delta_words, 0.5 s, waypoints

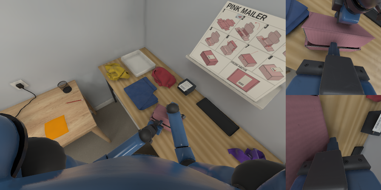R 235 816 407, 23 87 43, 42 -49 76, 0. L 130 785 283, 52 65 56, 79 -12 -60, 0. Base. Camera 888, 0 83 55, 100 0 0

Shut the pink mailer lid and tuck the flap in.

R down 1 near 2 tipaway 9 tipright 5 L down 16 near 1 tipaway 0 B500500500
